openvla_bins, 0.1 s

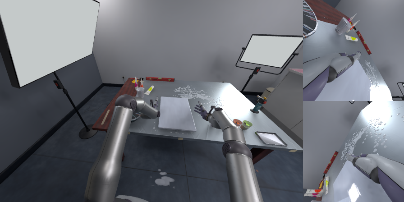R 359 60 896, -77 -27 57, 61 -7 79, 38, tips 76 96 95, 32 145 119, 5 156 125, -21 147 120. L 110 25 925, 90 -16 40, 42 15 -89, 38, tips 76 -97 95, 32 -146 119, 6 -156 125, -21 -147 119. Camera 1459, 0 -80 -59

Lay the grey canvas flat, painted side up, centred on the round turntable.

127 131 130 128 128 127 91 128 128 128 128 128 128 128 128 128 128 128 128 129 131 130 128 128 129 91 128 128 128 128 128 128 128 128 128 128 128 128
